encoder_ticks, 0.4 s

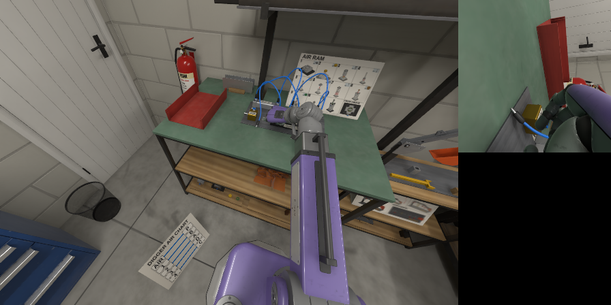R joints -10 106 49 34 -64 -97, 672 198 909, 66 0 -75, 1 100 0, 7, tips 18 29 104, 18 66 105, 7 37 87, -9 31 79, -18 32 71. Torso joints 420. Base. Head 20 50. Camera 28 198 1396, 60 22 -77, 34 -94 0
1937,3258,49,2432,1315,945,7,18,29,104,18,66,105,7,37,87,-9,31,79,-18,32,71,420,0,0,2048,2276,2617

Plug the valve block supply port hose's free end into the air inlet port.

1918,3236,134,2474,1245,1057,9,18,28,104,18,68,105,7,37,87,-9,32,78,-18,33,71,420,0,0,2048,2276,2617
